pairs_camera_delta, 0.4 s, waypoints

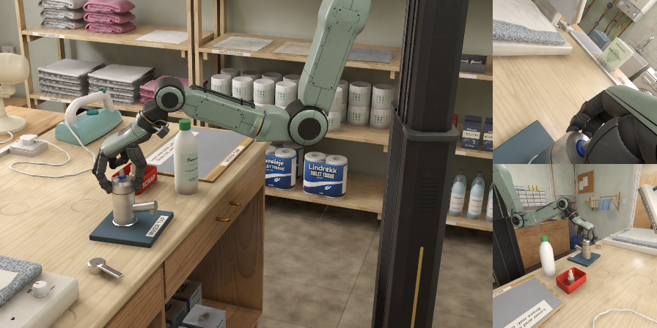R -309 52 1721, -2 91 41, -100 0 -6, 46, tips 19 20 149, 31 85 149, 7 85 148, -14 52 67. Camera 850, 1 -92 -40

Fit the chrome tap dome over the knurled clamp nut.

position x=+2 y=-2 z=+0 rotation rx=+0.1 ry=+0.5 rz=-1.1 grip=-14 thumb thumb_x=+6 thumb_y=+52 thumb_z=-18 index index_x=-3 index_y=-25 index_z=-7 middle middle_x=+0 middle_y=-23 middle_z=-7 ring ring_x=+0 ring_y=+0 ring_z=+0
